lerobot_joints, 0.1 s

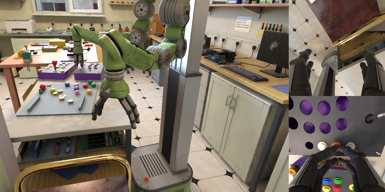R joints 37 12 54 39 132 131 18, 483 -504 77, 1 -1 -100, 22 97 -1, 0, tips 19 -6 147, 18 8 147, -18 8 146, -18 -6 147. L joints 38 -13 83 43 117 151 -139, 414 465 138, 0 0 -100, 79 -62 0, 126, tips 18 74 147, 18 -74 147, -18 -74 147, -18 74 147. Torso joints 749. Base. Camera 536 1050 494, -33 -85 -41, -94 34 3
{"right_j1.pos": 37.3, "right_j2.pos": 11.6, "right_j3.pos": 54.3, "right_j4.pos": 38.7, "right_j5.pos": 132.1, "right_j6.pos": 131.1, "right_j7.pos": 17.8, "right_grip.pos": 0, "right_thumb_x.pos": 18.9, "right_thumb_y.pos": -6.3, "right_thumb_z.pos": 146.7, "right_index_x.pos": 18.4, "right_index_y.pos": 8.0, "right_index_z.pos": 146.8, "right_middle_x.pos": -18.4, "right_middle_y.pos": 7.6, "right_middle_z.pos": 146.3, "right_ring_x.pos": -18.4, "right_ring_y.pos": -5.6, "right_ring_z.pos": 146.6, "left_j1.pos": 38.3, "left_j2.pos": -12.7, "left_j3.pos": 83.5, "left_j4.pos": 43.1, "left_j5.pos": 117.4, "left_j6.pos": 150.9, "left_j7.pos": -138.9, "left_grip.pos": 100, "left_thumb_x.pos": 18.4, "left_thumb_y.pos": 74.0, "left_thumb_z.pos": 146.6, "left_index_x.pos": 18.4, "left_index_y.pos": -74.1, "left_index_z.pos": 146.5, "left_middle_x.pos": -18.4, "left_middle_y.pos": -74.1, "left_middle_z.pos": 146.5, "left_ring_x.pos": -18.4, "left_ring_y.pos": 74.1, "left_ring_z.pos": 146.5, "t1.pos": 748.9, "forward.pos": 0.0, "left.pos": 0.0, "turn_left.pos": 0.0}

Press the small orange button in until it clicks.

{"right_j1.pos": 37.4, "right_j2.pos": 12.4, "right_j3.pos": 50.5, "right_j4.pos": 39.1, "right_j5.pos": 134.5, "right_j6.pos": 127.6, "right_j7.pos": 20.0, "right_grip.pos": 0, "right_thumb_x.pos": 17.9, "right_thumb_y.pos": 5.7, "right_thumb_z.pos": 141.7, "right_index_x.pos": 18.4, "right_index_y.pos": -9.0, "right_index_z.pos": 139.8, "right_middle_x.pos": -18.4, "right_middle_y.pos": -5.4, "right_middle_z.pos": 140.3, "right_ring_x.pos": -18.4, "right_ring_y.pos": 8.4, "right_ring_z.pos": 139.6, "left_j1.pos": 37.8, "left_j2.pos": -12.5, "left_j3.pos": 83.6, "left_j4.pos": 42.8, "left_j5.pos": 117.0, "left_j6.pos": 151.2, "left_j7.pos": -138.7, "left_grip.pos": 100, "left_thumb_x.pos": 18.4, "left_thumb_y.pos": 74.0, "left_thumb_z.pos": 146.6, "left_index_x.pos": 18.4, "left_index_y.pos": -74.1, "left_index_z.pos": 146.5, "left_middle_x.pos": -18.4, "left_middle_y.pos": -74.1, "left_middle_z.pos": 146.5, "left_ring_x.pos": -18.4, "left_ring_y.pos": 74.1, "left_ring_z.pos": 146.5, "t1.pos": 747.7, "forward.pos": 0.1, "left.pos": 0.0, "turn_left.pos": 0.0}
